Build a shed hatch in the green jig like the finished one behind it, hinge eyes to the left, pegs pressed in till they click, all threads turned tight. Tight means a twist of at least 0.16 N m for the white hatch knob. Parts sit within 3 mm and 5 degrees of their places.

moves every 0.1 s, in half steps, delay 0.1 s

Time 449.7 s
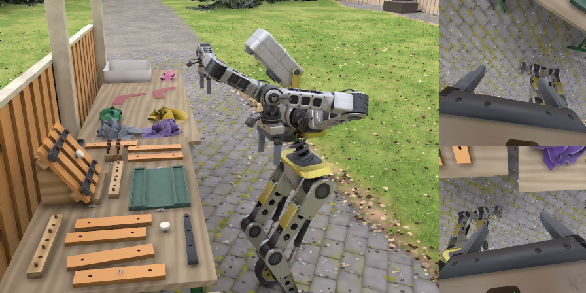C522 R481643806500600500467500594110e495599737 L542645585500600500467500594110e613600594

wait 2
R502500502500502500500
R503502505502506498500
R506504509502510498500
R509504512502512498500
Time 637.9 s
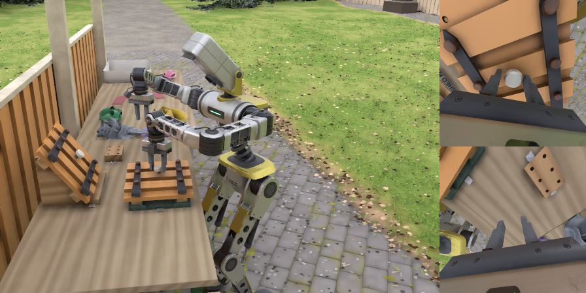C522 R409660730500600500407500537034e421633796 L437685645500600500598500478045e492636599

L500500500500398500500
L500500500500400500500
L500500500500400500500e500496500
L500500500500398500500
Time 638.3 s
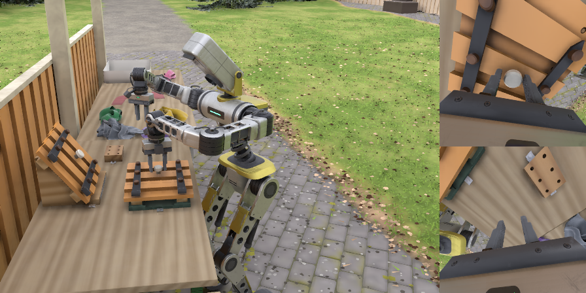C522 R409660730500600500407500537034e421633796 L438685645500600500585500553045e492636599

L500500500500398500500
L500500500500400500500e502494500
L500500500500400500500
L500498500500398500500
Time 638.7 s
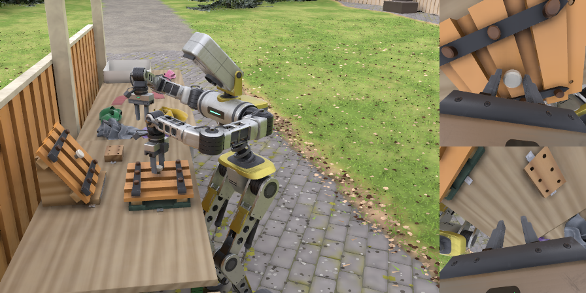C522 R409660730500600500407500537034e421634795 L438686645500600500524500597045e492635599

L500498500500398502500
L500502500500400502500
L500502500500414500483e500492500
L500498500502484500500
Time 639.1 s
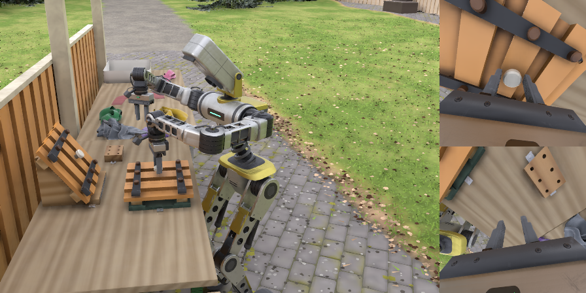C522 R409660730500600500407500537034e421634795 L438685645500600500458500591045e493635599

L500496500502560500500
L500496502500596500500
L500496500500602500500
L500496500500602500500
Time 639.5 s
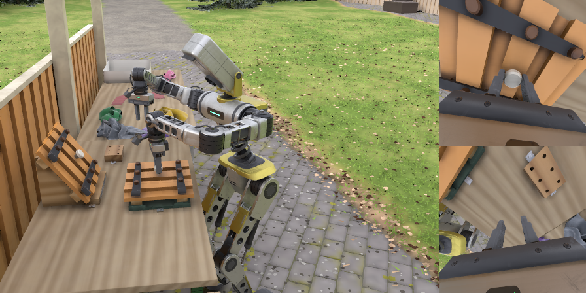C522 R409660730500600500407500537034e421633795 L438685645500600500491500600035e493635599

L500496500500602500500e500496500
L500496500500600500500
L500496500500600500500
L500496500500602500500
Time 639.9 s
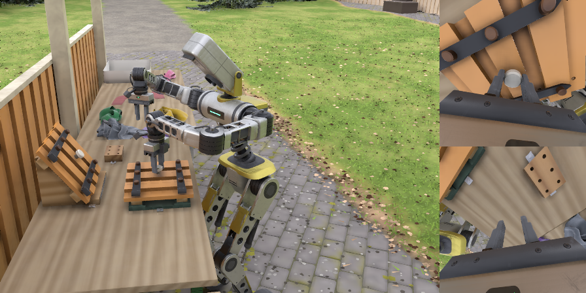C522 R409660730500600500407500537034e421633796 L438685645500600500555500583035e493635599

L500496500500602500500
L500496500500602500500e500498500
L500496500500600500500
L500496500500600500500
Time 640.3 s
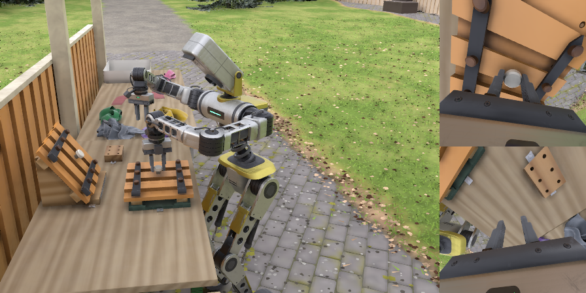C522 R409660730500600500407500537034e421633796 L438685645500600500599500511035e493636599

L498496500500602500500e500498500
L498496500500602500500
L498496500500602500500
L498496500500602500500
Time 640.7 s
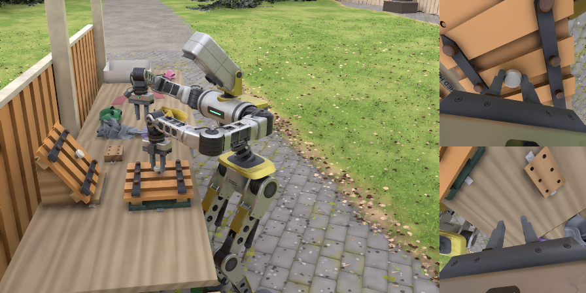C522 R409660730500600500407500537034e421633796 L438685645500600500579500439035e492637599

L498496500500600500500
L498496500500600500500e502492500
L498496500500602500500
L498496500500602500500
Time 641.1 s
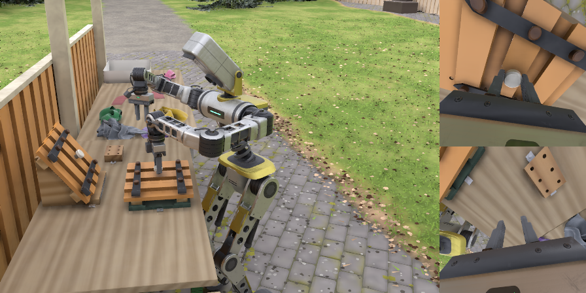C522 R409660730500600500407500537034e421633796 L438685645500600500514500401035e493637599

L498496500500594500500
L498496500500558500500
L498496500500520500500
hold
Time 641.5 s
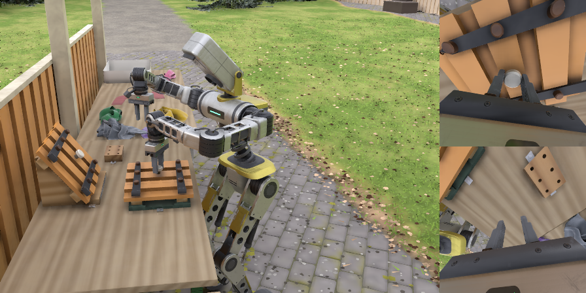C522 R409660730500600500407500537034e421633796 L438686645500600500460500408035e492637599

hold
L498496500500456502510
L498496500500414502500e502492500
L500500502500400500500
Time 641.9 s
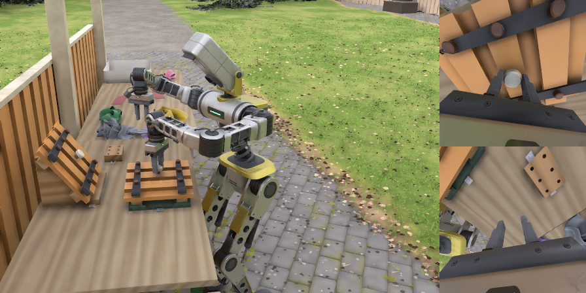C522 R409660730500600500407500537034e421633796 L437685645499600500481500402045e493636599

L500502500500398498500
L500500500500398500500
L500500500500398500500
L502502500500400500500e500496500
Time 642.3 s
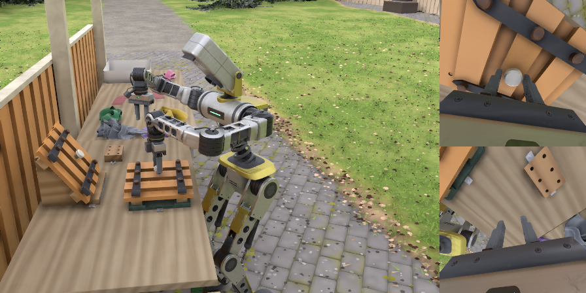C522 R409660730500600500407500537034e421633796 L437685645500600500555500417045e492637599

L500502500500400500500
L500500500500398500500
L500500500502398500500e500498500
L500500500500400500500
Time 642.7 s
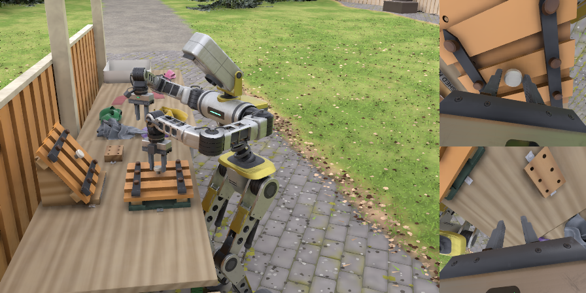C522 R409660730500600500407500537034e421633796 L438685645500600500598500479045e493636599

L500500500500400500500
L500500502500398500500e500498500
L500500500500398500500
L500500500500400500500
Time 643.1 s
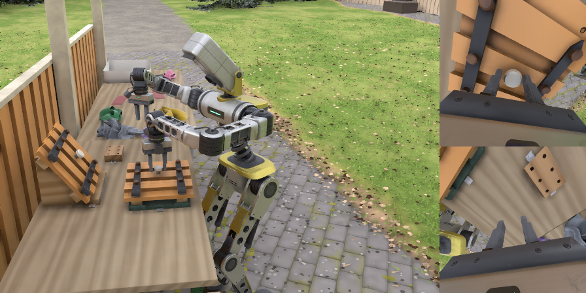C522 R409660730500600500407500537034e421633796 L438685645500600500585500553045e492636599

L500500500500400500500e502492500
L500500500500398500500
L500498500500398500500
L500498500500400500500
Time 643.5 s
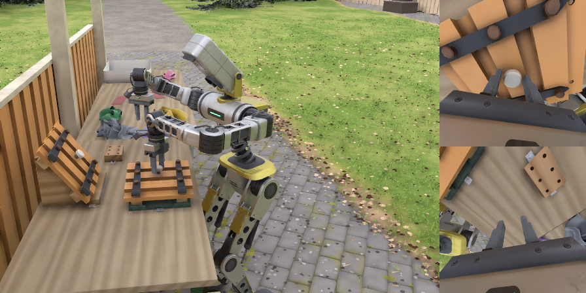C522 R409660730500600500407500537034e421634795 L438685645500600500523500597045e492635599

L500500500500400500500
L500500500500398500500
L500500500500412500483e503492497
L500500500500486500500
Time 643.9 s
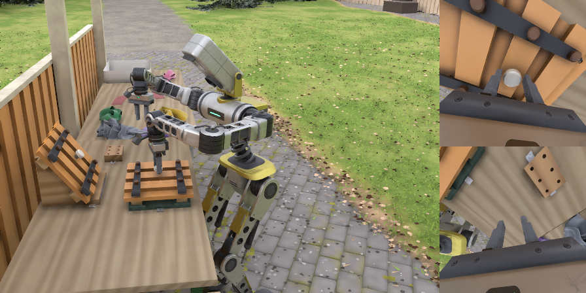C522 R409660730500600500407500537034e421634795 L438685645500600500450500587045e492634599

L500500500500562502500
L500500500500594500500
L500500500500600500500
L500500500502602500504
